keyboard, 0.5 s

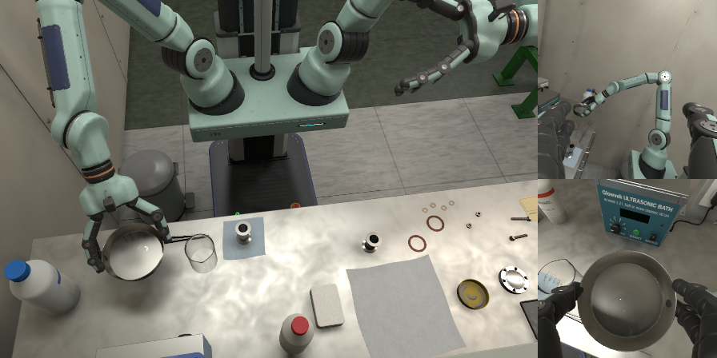R -284 833 316, 24 80 -55, -91 -1 -41, 124, tips 0 -75 177, 15 74 178, -15 69 178. L 249 463 576, -99 7 -8, -11 -42 90, 152, tips 0 92 177, 15 -91 178, -15 -91 178. Camera 1876, 2 86 51, 100 -2 0

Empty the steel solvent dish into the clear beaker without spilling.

R> d22 r1 w40 q11 x15
